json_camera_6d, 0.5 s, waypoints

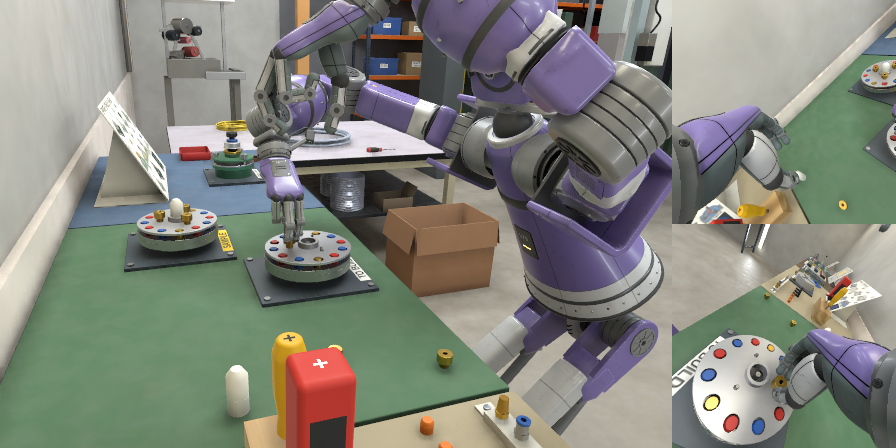R -87 15 949, -3 94 35, 31 34 -89, 19, tips 16 30 124, 23 64 125, 5 63 125, -11 43 56. L -37 -123 608, -2 94 34, 99 -2 10, 44, tips 15 -17 124, 24 -77 126, 6 -76 125, -10 -40 66. Base. Camera 436, 2 -94 -34
{"right": {"position": [-0.087, 0.015, 0.949], "rotation": [0.951, -0.083, 0.297, 0.307, 0.338, -0.890], "gripper": 0.019, "thumb": [0.016, 0.030, 0.124], "index": [0.023, 0.064, 0.125], "middle": [0.005, 0.063, 0.125], "ring": [-0.011, 0.043, 0.056]}, "left": {"position": [-0.037, -0.123, 0.608], "rotation": [-0.104, -0.340, 0.935, 0.994, -0.017, 0.104], "gripper": 0.044, "thumb": [0.015, -0.017, 0.124], "index": [0.024, -0.077, 0.126], "middle": [0.006, -0.076, 0.125], "ring": [-0.010, -0.040, 0.066]}, "base": [0.000, 0.000, 0.000]}

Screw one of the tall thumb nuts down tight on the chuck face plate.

{"right": {"position": [-0.088, 0.016, 0.949], "rotation": [0.201, -0.331, 0.922, 0.979, 0.093, -0.181], "gripper": 0.028, "thumb": [0.015, 0.025, 0.124], "index": [0.023, 0.068, 0.125], "middle": [0.006, 0.068, 0.126], "ring": [-0.010, 0.041, 0.064]}, "left": {"position": [-0.037, -0.122, 0.608], "rotation": [-0.104, -0.341, 0.934, 0.994, -0.017, 0.104], "gripper": 0.044, "thumb": [0.015, -0.017, 0.124], "index": [0.024, -0.077, 0.126], "middle": [0.006, -0.076, 0.125], "ring": [-0.010, -0.040, 0.066]}, "base": [0.000, 0.000, 0.000]}
